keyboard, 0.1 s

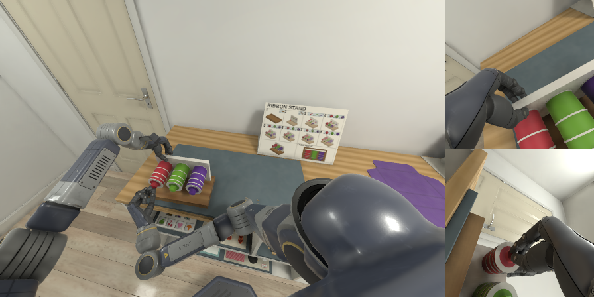R -278 513 315, 18 -2 98, -95 -26 16, 0, tips 15 40 125, 23 51 126, 6 51 125, -10 40 66, -21 39 60. L -241 463 451, 17 98 -3, -20 0 -98, 10, tips 15 -35 124, 24 -60 126, 3 -59 125, -10 -43 56, -22 -42 51. Base. Head -33 42. Camera 634, 0 67 74, 100 0 0

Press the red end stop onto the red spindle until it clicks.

R> w3 thumb 0 6 -3 index -1 -4 -1 middle -1 -3 -2 ring 0 0 -2 little 0 0 -1 L> s1 x10
